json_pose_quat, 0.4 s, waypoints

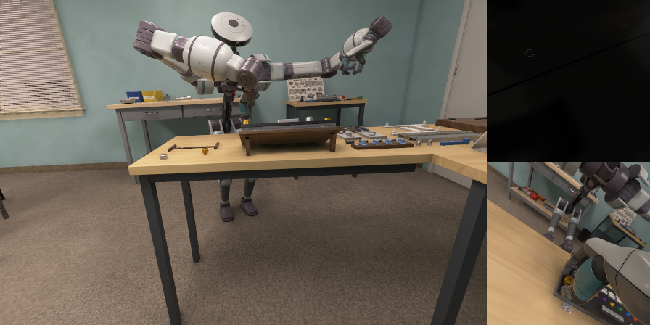R 641 -92 810, -3 2 -100, -95 31 4, 24, tips 21 35 153, 34 79 155, 10 81 155. L 521 570 1018, -1 0 -100, 33 94 0, 4, tips 25 -41 134, 26 -75 135, 9 -54 93. Base. Camera 1579 -406 969, -91 28 -31, 31 95 -5
{"right": {"position": [0.641, -0.092, 0.810], "rotation": [0.009, 0.586, -0.810, -0.016], "gripper": 0.024, "thumb": [0.021, 0.035, 0.153], "index": [0.034, 0.079, 0.155], "middle": [0.010, 0.081, 0.155]}, "left": {"position": [0.521, 0.570, 1.018], "rotation": [0.004, -0.166, -0.986, -0.001], "gripper": 0.004, "thumb": [0.025, -0.041, 0.134], "index": [0.026, -0.075, 0.135], "middle": [0.009, -0.054, 0.093]}, "base": [0.000, 0.000, 0.000]}

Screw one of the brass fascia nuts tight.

{"right": {"gripper": 0.029, "thumb": [0.021, 0.032, 0.153], "index": [0.034, 0.083, 0.154], "middle": [0.009, 0.083, 0.154]}, "left": {"thumb": [0.025, -0.040, 0.134], "middle": [0.009, -0.055, 0.092]}}
